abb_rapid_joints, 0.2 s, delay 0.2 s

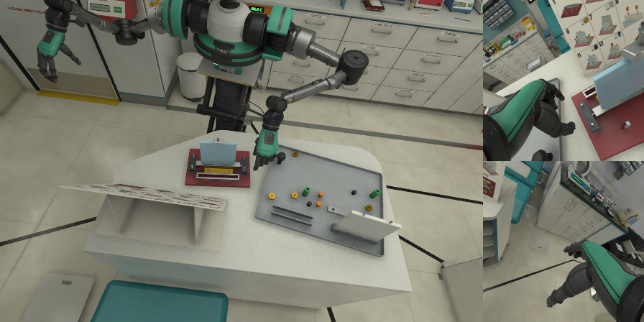R joints 4 59 41 110 60 -99 7, 399 -521 222, -1 0 -100, 98 -20 -1, 96, tips 15 -12 123, 21 106 124, 4 106 125, -13 107 122, -28 104 102. L joints 94 76 -98 125 52 -61 77, 483 250 96, 5 -16 -99, -97 -24 -1, 34, tips 15 -12 124, 15 -80 125, 6 -43 74, -10 -40 66, -21 -39 59. Torso joints 288. Base. Camera 1013 278 868, -55 -8 -83, -26 96 8
T_ROB_R: MoveAbsJ [4.2,59.2,41.1,110.4,60.1,-98.6,7.0], vmax, fine, tool0;
T_ROB_R: g_MoveTo 96.0;
T_ROB_R: Set_thumb [15.0,-12.1,123.1];
T_ROB_R: Set_index [21.1,105.7,124.2];
T_ROB_R: Set_middle [4.0,106.3,125.3];
T_ROB_R: Set_ring [-12.5,106.7,121.6];
T_ROB_R: Set_little [-28.1,104.4,102.2];
T_ROB_L: MoveAbsJ [94.3,75.8,-97.7,124.8,51.8,-61.2,76.8], vmax, fine, tool0;
T_ROB_L: g_MoveTo 34.4;
T_ROB_L: Set_thumb [15.2,-12.2,124.3];
T_ROB_L: Set_index [15.2,-79.9,125.2];
T_ROB_L: Set_middle [6.2,-43.3,73.7];
T_ROB_L: Set_ring [-10.1,-40.1,65.8];
T_ROB_L: Set_little [-21.4,-39.0,59.0];
Set_torso [288.4];
Set_base [0.0,0.0,0.0];

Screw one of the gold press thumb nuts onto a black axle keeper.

T_ROB_R: MoveAbsJ [4.2,59.1,41.1,110.4,60.0,-98.6,7.0], vmax, fine, tool0;
T_ROB_R: Set_thumb [14.9,-12.0,123.1];
T_ROB_L: MoveAbsJ [96.0,72.2,-98.5,115.2,46.5,-73.9,56.4], vmax, fine, tool0;
T_ROB_L: g_MoveTo 22.7;
T_ROB_L: Set_thumb [15.3,-19.4,124.3];
T_ROB_L: Set_index [15.3,-72.4,125.2];
T_ROB_L: Set_middle [6.2,-43.4,74.1];
T_ROB_L: Set_ring [-10.2,-40.2,66.2];
T_ROB_L: Set_little [-21.1,-39.0,59.2];
Set_base [0.1,-0.2,0.0];
